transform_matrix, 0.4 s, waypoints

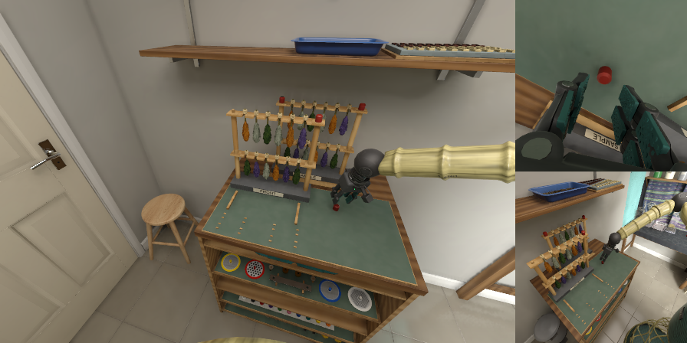R 769 -184 90, 33 10 -94, -28 96 0, 42. Camera 135 18 647, 78 17 -60, 21 -98 0
matrix: -0.901 -0.283 0.329 0.769 -0.266 0.959 0.096 -0.184 -0.343 -0.002 -0.939 0.090; gripper: 0.042

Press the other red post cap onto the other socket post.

matrix: -0.901 -0.283 0.328 0.787 -0.266 0.959 0.095 -0.178 -0.342 -0.002 -0.940 0.039
